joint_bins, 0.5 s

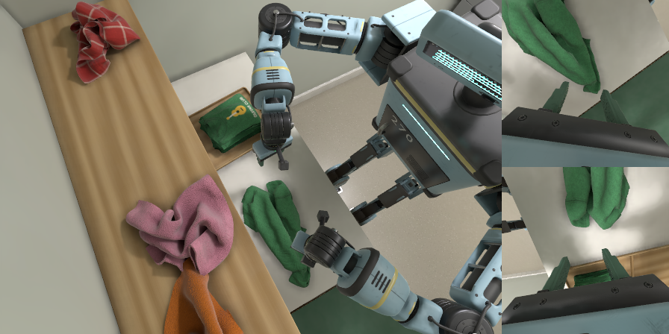R joints 111 45 -94 111 -92 86 -26, 457 -195 197, 1 1 -100, 100 5 1, 61. L joints 102 28 -83 94 -98 93 -81, 507 111 184, 0 -1 -100, -55 84 -1, 60. Torso joints 451. Base. Camera 679 77 1044, -17 -30 -94, -88 47 0

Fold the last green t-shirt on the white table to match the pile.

116 115 123 128 115 120 151 141 116 143 128 127 119 119 179 140 128 128 128 128
